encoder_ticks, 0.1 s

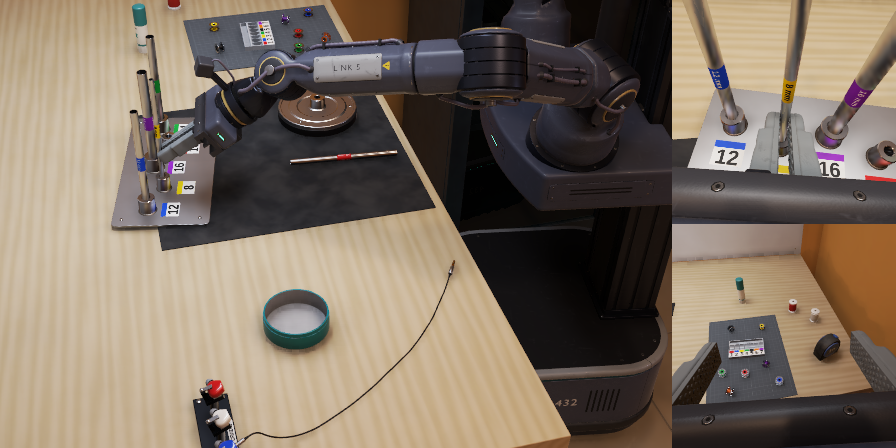R joints 35 -45 17 121 26 34 136, 356 -292 330, 91 -6 -40, -1 -99 12, 110. L joints 29 51 45 71 -94 30 -133, 759 290 76, 82 1 -57, 1 -100 0, 7. Torso joints 371. Camera 599 1550 945, -6 -77 -63, -100 8 0
2450,1538,2237,3421,2349,2440,3593,110,2383,2634,2558,2860,981,2384,538,7,371

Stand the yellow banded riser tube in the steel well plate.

2450,1538,2237,3421,2349,2440,3593,110,2382,2638,2551,2862,971,2379,549,0,371
